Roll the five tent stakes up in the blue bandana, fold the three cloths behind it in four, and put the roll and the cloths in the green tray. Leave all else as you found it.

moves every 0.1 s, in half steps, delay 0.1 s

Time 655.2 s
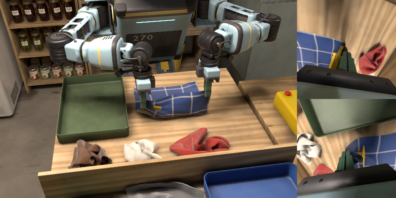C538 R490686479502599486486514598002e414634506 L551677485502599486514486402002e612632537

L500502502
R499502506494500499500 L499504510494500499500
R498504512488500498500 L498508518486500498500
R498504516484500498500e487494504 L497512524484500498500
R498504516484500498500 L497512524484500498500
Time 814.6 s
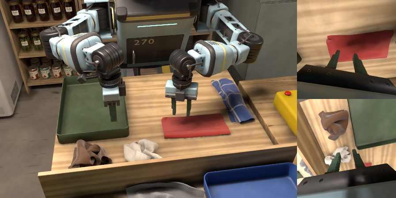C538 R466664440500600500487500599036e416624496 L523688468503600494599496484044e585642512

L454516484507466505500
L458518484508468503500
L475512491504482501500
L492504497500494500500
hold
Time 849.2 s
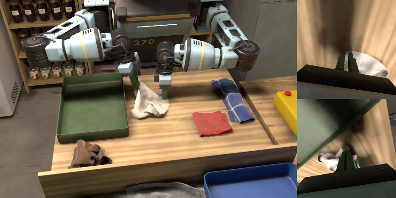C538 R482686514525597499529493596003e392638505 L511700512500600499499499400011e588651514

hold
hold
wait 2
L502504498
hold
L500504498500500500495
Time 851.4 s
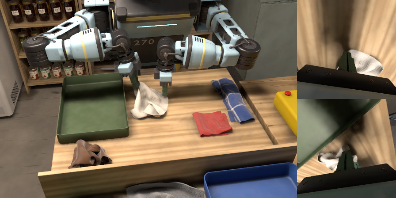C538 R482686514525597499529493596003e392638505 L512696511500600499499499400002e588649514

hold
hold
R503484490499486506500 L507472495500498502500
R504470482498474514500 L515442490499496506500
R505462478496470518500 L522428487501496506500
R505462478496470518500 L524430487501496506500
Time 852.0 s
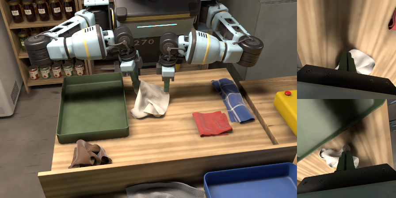C538 R483681511518598500514497599003e397634502 L514686510497600499502499400002e592644514

R505460478496470518500 L522430487501494506500
R505456476496472516500 L522430487501494506500e527458510
R510448473495480509500 L526430483497496504500e527460510
R516442472496490499500 L531432480495496503500e528450514
R518436472495494495500 L534434476494496503500e537440521
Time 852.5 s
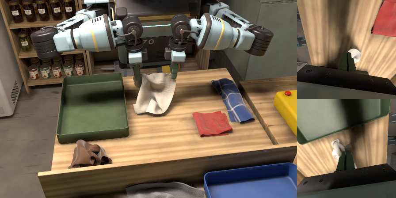C538 R485670505508600499494501600003e405627499 L520668506492600498506499400002e598636516

R516432472495496495500 L536430475494496503500e535446523
R518430470495496495500 L535432477494496503500e528462520
R518432470495496495500e508478499 L535432477494494503500e526466520
R518430470493494495500e518464502 L535430477492494503500e527450526
R516428472490494497500 L537428477492496501500e526446530
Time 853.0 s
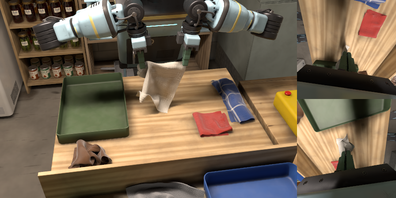C538 R491649496514599494489507599003e410617499 L531648499488599491511492401002e607620523

R514424472490496499500 L537426479490496501500e519450527
R512434473492496499500 L537434481492496499500e515460524
R507458481494498499500 L526458485494496497500e510470517
R497488492 L515486494
hold
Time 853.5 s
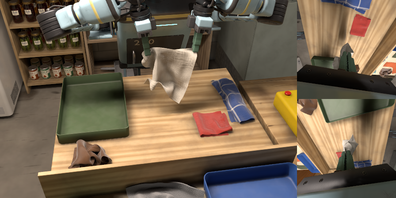C538 R495635491517598488486514598003e414609500 L537634495487598484513486402002e610611528

hold
hold
hold
hold
hold
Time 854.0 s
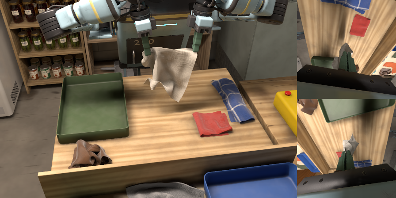C538 R495635491517598488486514598003e414609500 L537634495487598484513486402002e610611528

hold
hold
hold
hold
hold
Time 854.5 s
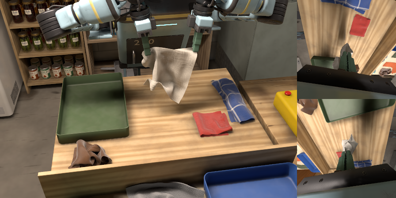C538 R495635491517598488486514598003e414609500 L537634495487598484513486402002e610611528

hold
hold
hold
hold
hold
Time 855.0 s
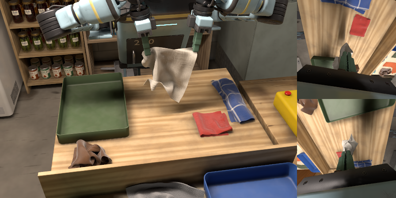C538 R495635491517598488486514598003e414609500 L537634495487598484513486402002e610611528

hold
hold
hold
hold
R494502497 L504502499
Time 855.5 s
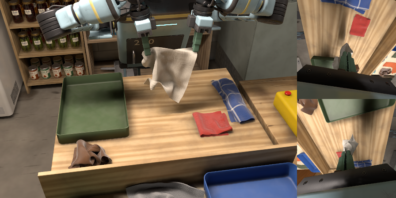C538 R495635491517598488486514598003e414609500 L537634495487598484513486402002e610611528

R498502498 L500502498
R500504500 L498502500
R502504500 L496502499
hold
L500502500500500500500
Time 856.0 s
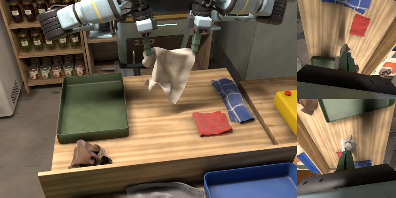C538 R495635491516598488486514598003e415609500 L536634495488598484513486402002e609610528

L500502500
hold
hold
hold
hold
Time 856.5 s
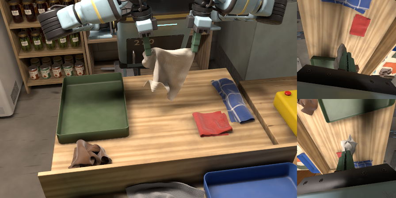C538 R495635491516598488487514598003e415609500 L536634495488598484513486402002e609611527

R500500500500500500510
R500498500500500500509
hold
hold
R500500500500500500512
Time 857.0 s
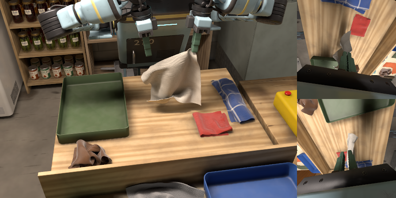C538 R495635491516598488487514598012e415609500 L536634495488598485513486402002e609611527

R496498499 L498498498
R492494499500500500518 L497494495
R482488498 L493486491
R472486496500500500506e476488513 L490480486
R464488495e470488516 L488476484
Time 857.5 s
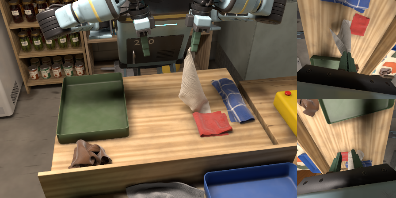C538 R493633490516598488486514598036e414609500 L535632494488598485513486402002e608610527

R461494493500500498500e464500513 L488476482e484474502
R463510489508500487500 L490478483e487468506
R467528487513498476500 L492480483500500502500e489476505
R470542486516496470500 L492484483499500504500e492488501
R472544484516496468500 L492484483499500504500
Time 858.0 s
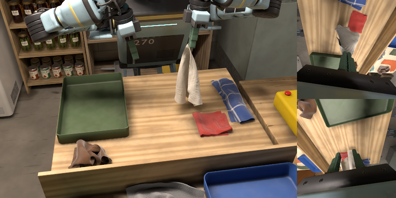C538 R482637487531595496487508599036e397617505 L532625489487598485514487402002e603603527

R472546484516498468500 L494484483497500504500
R472542486516498470500 L496486485
R483526492511498481500 L497492492500500502500
hold
R502502500
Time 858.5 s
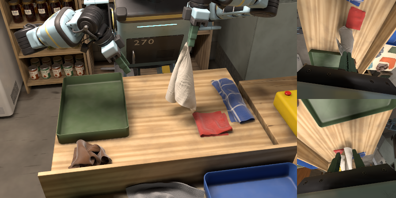C538 R477646484550587507486500599036e386629510 L531623486485598484514486402002e601603526

L502500500
hold
hold
hold
hold
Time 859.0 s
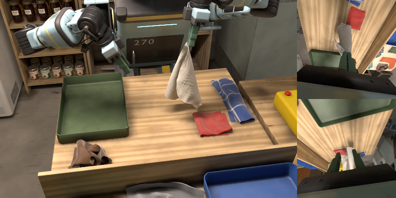C538 R477646484549587507486500599036e386629510 L531623486485598484514486402002e601603526

hold
hold
hold
hold
hold
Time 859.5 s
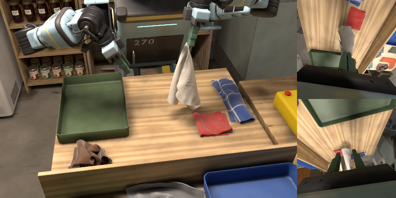C538 R477646484549587507486500599036e386629510 L531623486485598484514486402002e601603526

hold
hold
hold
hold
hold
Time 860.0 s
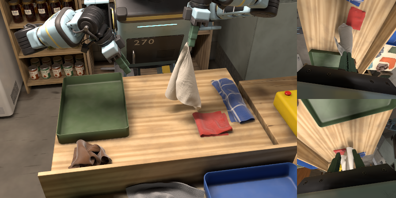C538 R477646484549587507486500599036e386629510 L531623486485598484514486402002e601603526

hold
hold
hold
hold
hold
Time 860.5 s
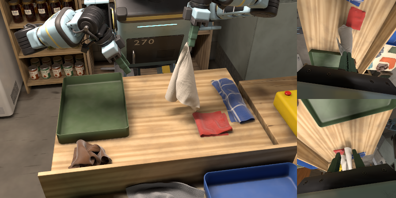C538 R477646484549587507486500599036e386629510 L531623486485598484514486402002e601603526

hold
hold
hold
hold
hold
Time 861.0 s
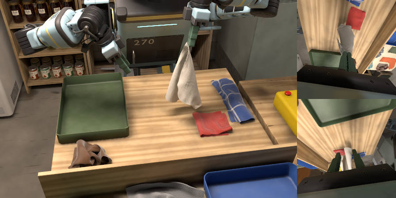C538 R477646484549587507486500599036e386629510 L531623486485598484514486402002e601603526

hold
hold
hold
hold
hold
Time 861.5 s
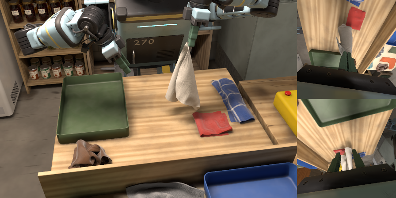C538 R477646484549587507486500599036e386629510 L531623486485598484514486402002e601603526

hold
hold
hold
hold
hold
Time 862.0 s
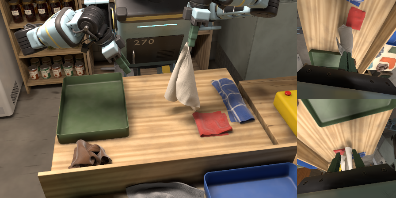C538 R477646484549587507486500599036e386629510 L531623486485598484514486402002e601603526

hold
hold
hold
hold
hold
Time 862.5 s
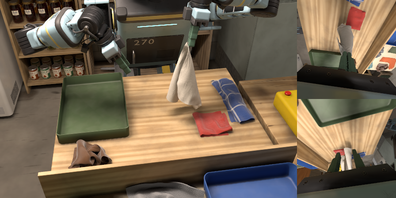C538 R477646484549587507486500599036e386629510 L531623486485598484514486402002e601603526

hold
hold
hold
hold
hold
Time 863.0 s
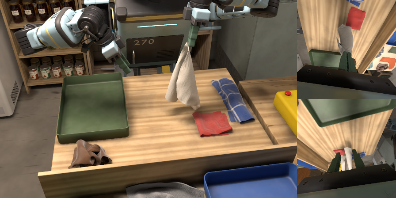C538 R477646484549587507486500599036e386629510 L531623486485598484514486402002e601603526

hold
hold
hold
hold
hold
